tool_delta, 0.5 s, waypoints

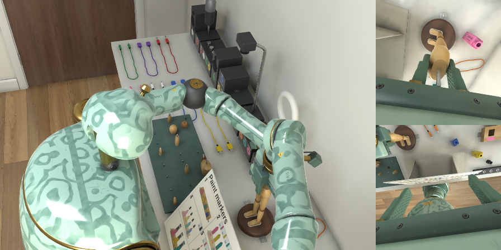R 223 866 597, 0 100 0, 34 0 -94, 110. L 283 1125 802, 0 100 1, 96 0 29, 32. Base. Camera 1322, 3 72 69, 100 -4 0

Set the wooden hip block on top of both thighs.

R501500500500500500500 L500501500501500500510 B500500500
